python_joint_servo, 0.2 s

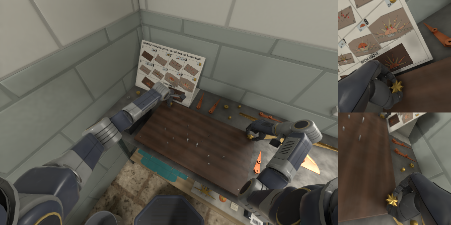R joints 45 24 2 77 35 -91 -73, 445 -424 34, 0 0 -100, 86 51 0, 11, tips 16 28 124, 15 62 125, 7 45 63, -10 43 56, -22 42 51. L joints -2 56 -57 39 29 -47 27, 670 -4 32, 0 0 -100, -97 25 0, 10, tips 17 -29 124, 16 -63 125, 6 -45 63, -10 -43 56, -22 -42 50. Torso joints 628. Base. Head 0 53. Camera 106 0 682, 60 0 -80, 0 -100 0
right.servo_j([0.784, 0.415, 0.028, 1.343, 0.614, -1.585, -1.281])
right.gripper.move(0.011)
right.move_thumb(0.016, 0.028, 0.124)
right.move_index(0.015, 0.062, 0.125)
right.move_middle(0.007, 0.045, 0.063)
right.move_ring(-0.010, 0.043, 0.056)
right.move_little(-0.022, 0.042, 0.051)
left.servo_j([-0.033, 0.978, -1.003, 0.679, 0.501, -0.819, 0.478])
left.gripper.move(0.010)
left.move_thumb(0.017, -0.029, 0.124)
left.move_index(0.016, -0.063, 0.125)
left.move_middle(0.006, -0.045, 0.063)
left.move_ring(-0.010, -0.043, 0.056)
left.move_little(-0.022, -0.042, 0.050)
torso.move(0.628)
base.move(0.000, 0.000, 0.000)
head.move(0.001, 0.920)

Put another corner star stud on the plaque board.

right.servo_j([0.784, 0.418, 0.028, 1.340, 0.612, -1.584, -1.279])
right.gripper.move(0.000)
right.move_thumb(0.018, 0.045, 0.119)
right.move_index(0.018, 0.046, 0.120)
right.move_ring(-0.010, 0.043, 0.055)
right.move_little(-0.021, 0.041, 0.052)
left.servo_j([-0.037, 0.981, -1.001, 0.672, 0.503, -0.818, 0.476])
left.gripper.move(0.000)
left.move_thumb(0.018, -0.048, 0.118)
left.move_index(0.018, -0.048, 0.120)
left.move_ring(-0.010, -0.042, 0.056)
left.move_little(-0.021, -0.041, 0.051)
